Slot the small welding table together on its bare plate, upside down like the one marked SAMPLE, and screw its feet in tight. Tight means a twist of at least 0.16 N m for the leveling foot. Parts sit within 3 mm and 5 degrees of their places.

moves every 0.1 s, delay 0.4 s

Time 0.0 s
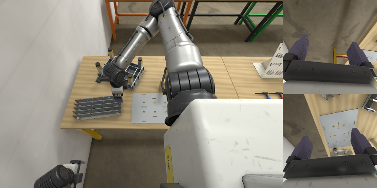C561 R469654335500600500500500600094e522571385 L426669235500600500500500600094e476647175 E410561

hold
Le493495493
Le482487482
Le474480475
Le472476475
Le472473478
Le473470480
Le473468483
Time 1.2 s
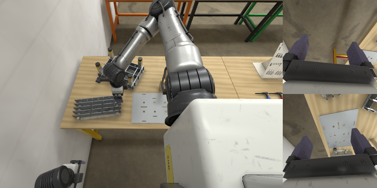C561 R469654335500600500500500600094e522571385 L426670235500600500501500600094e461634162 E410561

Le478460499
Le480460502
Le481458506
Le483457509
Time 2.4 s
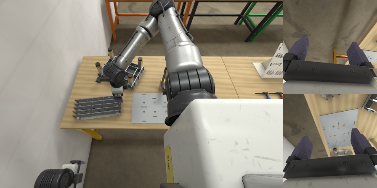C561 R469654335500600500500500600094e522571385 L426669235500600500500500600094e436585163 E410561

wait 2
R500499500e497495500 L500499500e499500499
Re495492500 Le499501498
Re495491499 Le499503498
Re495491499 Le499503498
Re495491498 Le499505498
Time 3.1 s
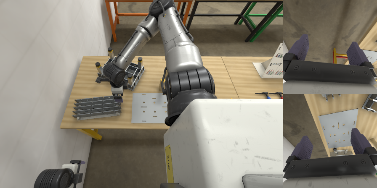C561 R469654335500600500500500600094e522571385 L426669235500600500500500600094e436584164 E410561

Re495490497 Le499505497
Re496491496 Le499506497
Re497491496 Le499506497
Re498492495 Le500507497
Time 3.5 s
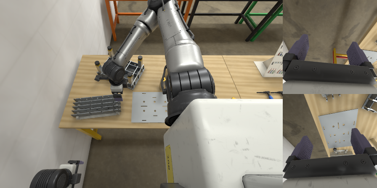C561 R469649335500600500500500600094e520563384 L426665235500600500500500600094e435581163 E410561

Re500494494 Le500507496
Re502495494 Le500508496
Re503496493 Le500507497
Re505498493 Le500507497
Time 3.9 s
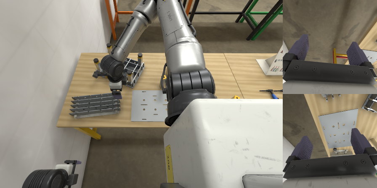C561 R469642335500600500500500600094e518552383 L426658235500600500501500600094e435576162 E410561

Re506500493 Le501509497
Re507500493 Le501509497
Re507501493 Le501509497
Re508503493 Le501508497
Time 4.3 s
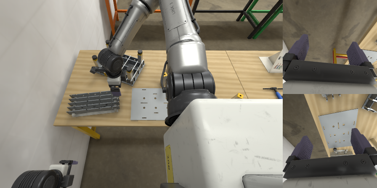C561 R469634335500600500500500600094e519541380 L426649235500600500500500600094e435571160 E410561

Re509505493 Le501508497
Re510506493 Le501509497
Re510507493 Le502509497
Re510508493 Le502509498
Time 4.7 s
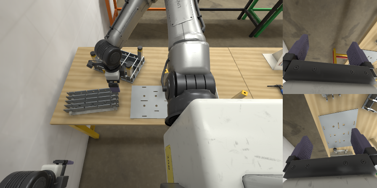C561 R469624335500600500500500600094e521532377 L426640235500600500500500600094e435565159 E410561

Re511509494 Le502509498
Re509509495 Le502508498
Re508508496 Le502506499
Re506507496 Le501506499
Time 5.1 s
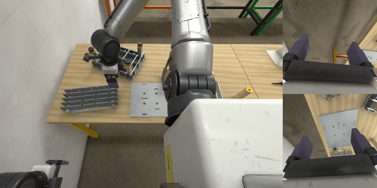C561 R469615335500600500500500600094e526525374 L426630235500600500500500600094e436560157 E410561

R500501500e505507497 L500501500e501506499
R500501500e504506498 Le501504499
Re503505498 L500501500e501503499
Le501502499
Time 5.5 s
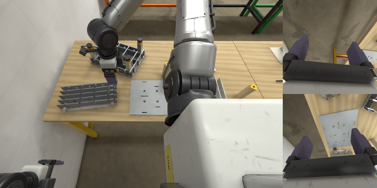C561 R469607335500600500500500600094e530521371 L426622235500600500501500600094e437555157 E410561

hold
hold
hold
hold
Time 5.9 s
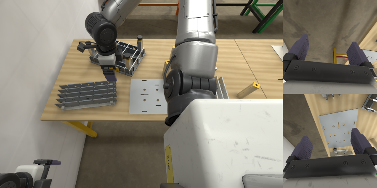C561 R469603335500600500500500600094e532519370 L426618235500600500500500600094e437553156 E410561

R500501500
B500500502
B500500506
B500500510
B500500515
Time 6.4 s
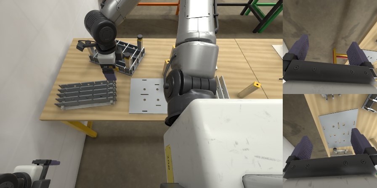C561 R469602335500600500500500600094e532519370 L426617235500600500500500600094e437552156 E410561

B499500520
B499500525
B499500530
B499500534
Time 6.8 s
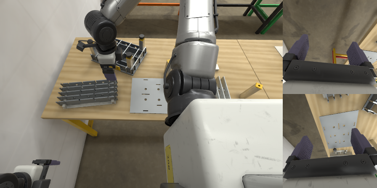C561 R469602335500600500500500600094e533519370 L426617235500600500500500600094e437552157 E410561

B499500539
B499500543
B498500547
B498501550
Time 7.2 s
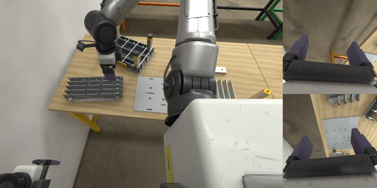C561 R469602335500600500500500600094e534519370 L426618235500600500500500600094e436552157 E410561

B498501554
B498500559
B498500563
B497501565
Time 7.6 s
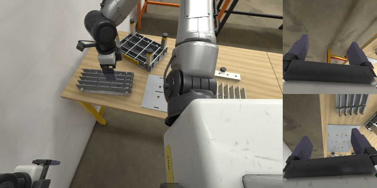C561 R469602335500600500500500600094e535519370 L426617235500600500500500600094e436552158 E410561

B497502568
B497502571
B496501574
B496502577
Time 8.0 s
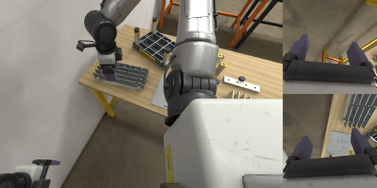C561 R469602335500600500500500600094e532519370 L426618235500600500500500600094e437552156 E410561

B497503579
B497503581
B496503583
B496504584
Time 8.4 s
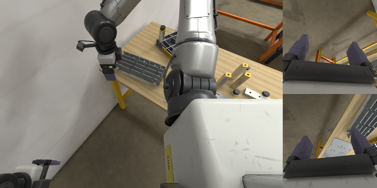C561 R469602335500600500500500600094e536519370 L426618235500600500500500600094e435552159 E410561

B496504585
B496504586
B497505587
B498505588
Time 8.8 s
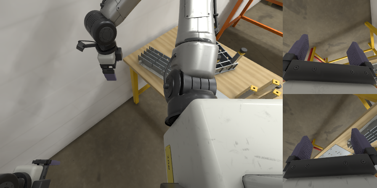C561 R469602335500600500500500600094e536519370 L426618235500600500500500600094e435552159 E410561

B498505588
B498505588
B498505587
B498505587
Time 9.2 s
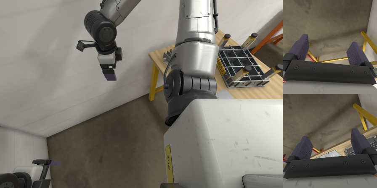C561 R469602335500600500500500600094e537519370 L426618235500600500500500600094e435552160 E410561

B499506586
B500506585
B499505583
B499504582
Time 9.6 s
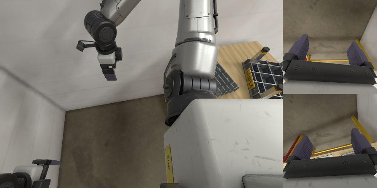C561 R469602335500600500500500600094e537519371 L426618235500600500500500600094e435552160 E410561

B501504579
B501504577
B500504575
B501504573
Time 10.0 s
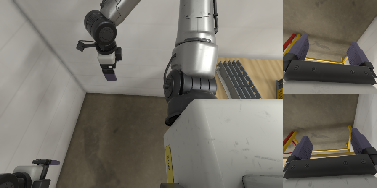C561 R469602335500600500500500600094e536519371 L426617235500600500500500600094e435552159 E410561

B501504569
B501503566
B501502563
B501502560
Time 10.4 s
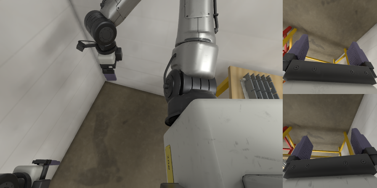C561 R469602335500600500500500600094e536519370 L426618235500600500500500600094e435552159 E410561

B501502556
B501502552
B501502548
B501501544
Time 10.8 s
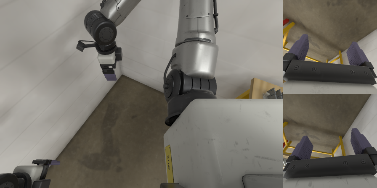C561 R469602335500600500500500600094e535519370 L426618235500600500500500600094e436552158 E410561

B501501540
B501501536
B501501531
B500500526
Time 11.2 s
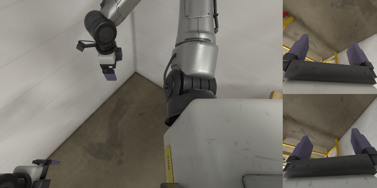C561 R469602335500600500500500600094e532519370 L426618235500600500500500600094e437552156 E410561

B500500522
B500500517
B500500512
B500500507
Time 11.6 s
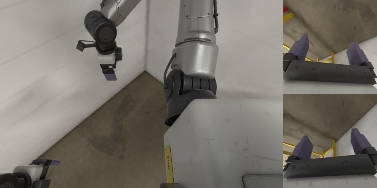C561 R469602335500600500500500600094e534519370 L426618235500600500500500600094e437552157 E410561

B500500503
B500500503
B501501507
B501501512
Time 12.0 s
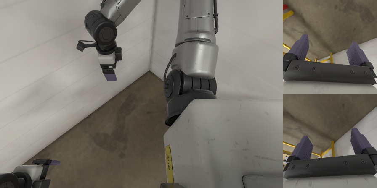C561 R469602335500600500500500600094e533519370 L426618235500600500500500600094e437552156 E410561

B500500517
B500500521
B500500526
B501501531
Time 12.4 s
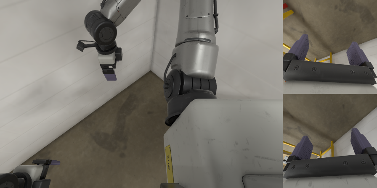C561 R469602335500600500500500600094e533519370 L426618235500600500500500600094e437552157 E410561

B501501535
B501501539
B501501543
B501501548
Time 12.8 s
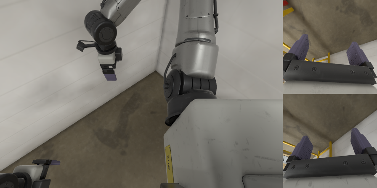C561 R469602335500600500500500600094e534519370 L426618235500600500500500600094e436552157 E410561

B502501552
B502501556
B502501559
B502501562
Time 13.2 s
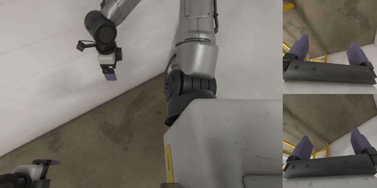C561 R469602335500600500500500600094e535519370 L426618235500600500500500600094e436552158 E410561

B503501565
B503501568
B503501572
B504501575
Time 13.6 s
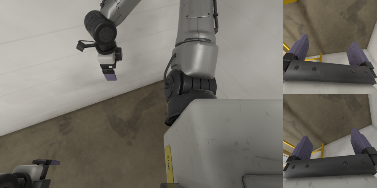C561 R469602335500600500500500600094e535519370 L426618235500600500500500600094e436552159 E410561

B504501577
B504500579
B505500581
B505500582
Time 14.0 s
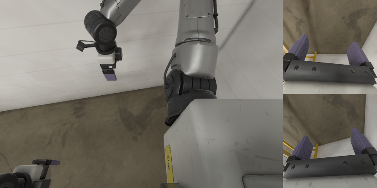C561 R469602335500600500500500600094e536519370 L426618235500600500500500600094e435552159 E410561

B505500584
B505500586
B506499586
B506498587
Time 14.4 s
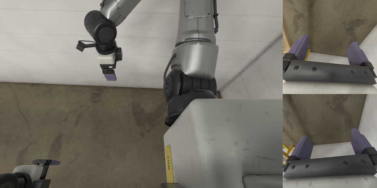C561 R469602335500600500500500600094e532519370 L426618235500600500500500600094e437552156 E410561

B505498588
B505498588
B505498587
B505498587
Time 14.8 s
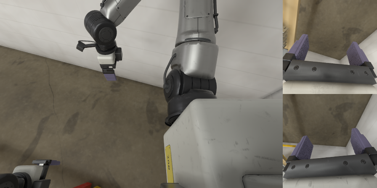C561 R469602335500600500500500600094e537519370 L426618235500600500500500600094e435552159 E410561

B505497587
B504496586
B504496585
B504497584
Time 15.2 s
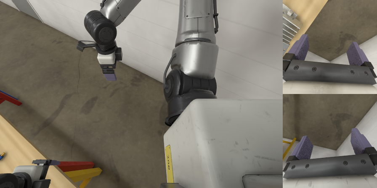C561 R469602335500600500500500600094e537519370 L426618235500600500500500600094e435552159 E410561

B503497582
B503497580
B503496578
B502496576
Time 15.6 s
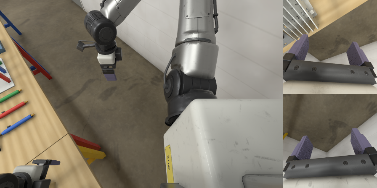C561 R469602335500600500500500600094e537519370 L426618235500600500500500600094e435552159 E410561

B502497574
B501497571
B501497567
B501498564
